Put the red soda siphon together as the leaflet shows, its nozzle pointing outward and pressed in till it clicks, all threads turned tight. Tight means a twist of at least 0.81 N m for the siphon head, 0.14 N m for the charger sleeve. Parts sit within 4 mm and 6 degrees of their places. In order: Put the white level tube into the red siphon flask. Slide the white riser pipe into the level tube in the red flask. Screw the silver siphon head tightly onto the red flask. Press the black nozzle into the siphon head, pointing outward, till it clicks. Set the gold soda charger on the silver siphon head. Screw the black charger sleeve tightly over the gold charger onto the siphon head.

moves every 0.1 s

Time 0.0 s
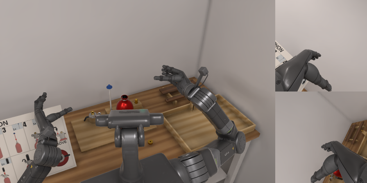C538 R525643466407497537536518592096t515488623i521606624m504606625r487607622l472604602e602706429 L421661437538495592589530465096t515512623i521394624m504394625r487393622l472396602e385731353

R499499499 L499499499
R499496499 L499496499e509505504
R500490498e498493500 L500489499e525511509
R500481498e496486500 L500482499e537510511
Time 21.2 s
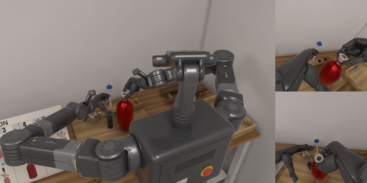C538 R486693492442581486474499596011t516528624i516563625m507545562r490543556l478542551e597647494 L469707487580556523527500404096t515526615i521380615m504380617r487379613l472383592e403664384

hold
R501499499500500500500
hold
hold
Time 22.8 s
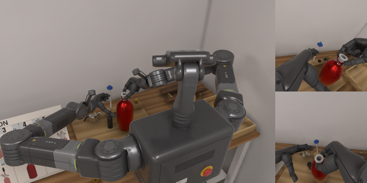C538 R486693492443581485474499596014t516526625i516565626m507545562r490543556l478542551e597647494 L469707487580556523527500404096t515526615i521380615m504380617r487379613l472383592e403664384

Rt500492500i500509500m500499505r500499502l500499503
Rt500490500i500511500m500499506r500498506
Ri499508500m500500506r500499504l501497504
Rt499497500m500500506r500497504l501499504
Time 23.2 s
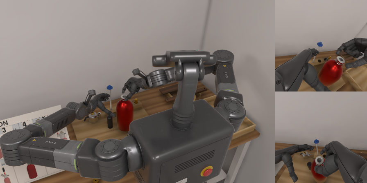C538 R486693492443581485474499596029t516516625i515576626m507544569r490541561l479539555e597647494 L469707487580556523527500404096t515526615i521380615m504380617r487379613l472383592e403664384

Rm500500505r500498504l501499504
Rm500499504
Rl500500502
Rr500501501
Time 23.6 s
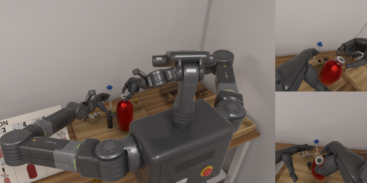C538 R486693492443581486474499596029t515516625i515577626m507543573r490539564l479539559e597647494 L469707487580556523527500404096t515526615i521380615m504380617r487379613l472383592e403664384

R505493500r500501501l500500501
R512485502r500501501
R513479508500501502500r500500501
R509478515499503504500
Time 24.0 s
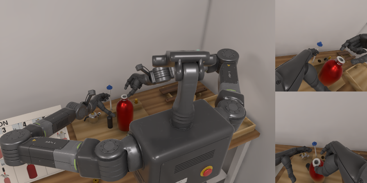C538 R489687494441580486475498597029t515516625i515577626m507543574r490540566l479539559e601645492 L469707487580556523527500404096t515526615i521380615m504380617r487379613l472383592e403664384

R498483527498506508500
R487490539498508512500e498509502
R478499543498509513500e487516506
R473506540498508513500e480519506
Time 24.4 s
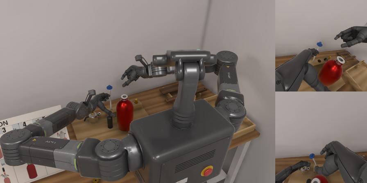C538 R482684509428569490486499599029t515516625i515577626m507543574r490540566l479539560e600648493 L469707487580556523527500404096t515526615i521380615m504380617r487379613l472383592e403664384

R473512528498506510500e477520506
R476513514499504506500
R484511504
R493504500
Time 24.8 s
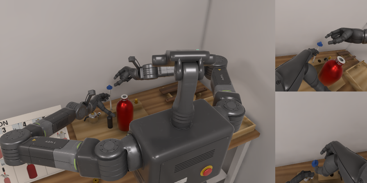C538 R473688515423564492490500600029t515516625i515577626m507543574r490540566l479539560e592655495 L469707487580556523527500404096t515526615i521380615m504380617r487379613l472383592e403664384

hold
hold
hold
R493505497t500504500i500495500
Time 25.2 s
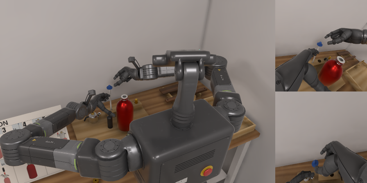C538 R473689515423563492490500600029t515516625i515577626m507543574r490540566l479539560e591655495 L469707487580556523527500404096t515526615i521380615m504380617r487379613l472383592e403664384

R486512495t500506500i500493500
R482515495i500493500
R485512497t500505500i500495500
R491506498t500505500
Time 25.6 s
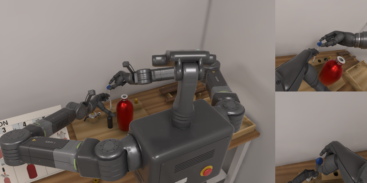C538 R466694514423564492490500600018t515522625i515569626m507543574r490540566l479539560e585659495 L469707487580556523527500404096t515526615i521380615m504380617r487379613l472383592e403664384

Rt500503499i500496499
Rt500502500i500499500
Rt500501500
Ri500501500
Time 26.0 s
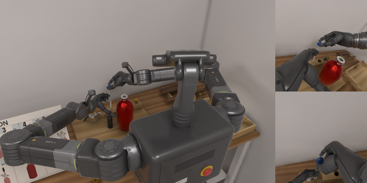C538 R466694513423563492490500600015t515525624i515568626m507543574r490540566l479539560e584660495 L469707487580556523527500404096t515526615i521380615m504380617r487379613l472383592e403664384

Rt500504500i500493500
Rt500505500
Rt500505500i501493500
Rt500505500i501493500
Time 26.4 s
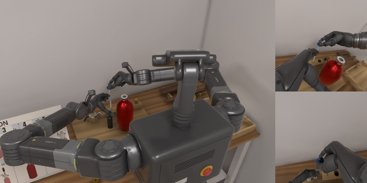C538 R466694513423564492490500600006t515530624i516560626m507543574r490540566l479539560e584660495 L469707487580556523527500404096t515526615i521380615m504380617r487379613l472383592e403664384

Rt500504500i501493500
Rt500505500i501493500
Rt500504499i501494498
Rt500508497i501491496m500500498r500501498l500501498
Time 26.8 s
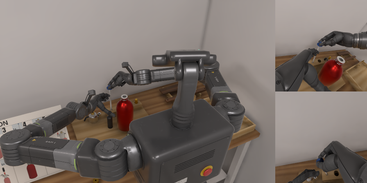C538 R466694513423564492490500600004t515531625i516557627m507543574r490540566l479539559e584660495 L469707487580556523527500404096t515526615i521380615m504380617r487379613l472383592e403664384

R501493499t501509497i502490496m500500497r500500497l501500497e500495500
R501481499m500500497r500500497l501501497e500488501
R502467499t501510497m500500497r500500497l501501497e501480501
R503459498500499500500t500510497i501491497m500500497r500500497e503475500
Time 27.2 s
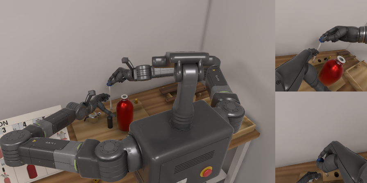C538 R466686513423564492490500600003t516532624i517555626m507543570r490540562l479540555e584656495 L469707487580556522527500404096t515526615i521380615m504380617r487379613l472383592e403665384

R505450495500497500500m500500497r500500497l500500498e506469498 Le501498501
R509448491500495500500m500500497r500500497l500500498e509469497
R512449487500493499500t502509498m500500497l500500498e515469495
R515448485500491499500m500500497r500501498l500501498e518469493
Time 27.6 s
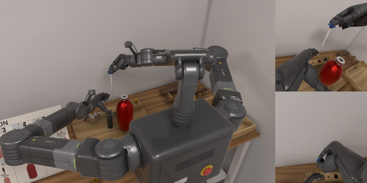C538 R469666510424564486483500598001t515533624i517555626m507543566r490540558l479540553e588643494 L469707487580556523527500404096t515526615i521380615m504380617r487379613l472383592e403664384

R517447482499490499500
R518442481499489500500m500501498r499501498l500501498
R519446479499489500500
R521451477498489500500
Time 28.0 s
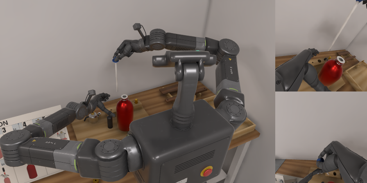C538 R477644502428564475468502595002t515533624i517555626m507544563r490541556l478542551e596633491 L469707487580556523527500404096t515526615i521380615m504380617r487379613l472383592e403664384

R523462475498489500500m500501499r500502499
R523480474499491500500e522496493
R519499479499493500500e520502495
R512513487
